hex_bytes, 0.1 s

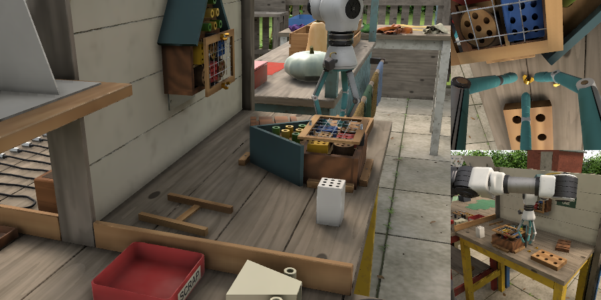R 279 387 1266, 1 100 -1, -52 1 86, 31, tips 0 -22 199, 19 11 200, -19 11 200. Base. Camera 1310, -1 34 94, 100 2 0

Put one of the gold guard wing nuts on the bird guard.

7FF7FF840800800800D2B800800800800800800800800800800800800
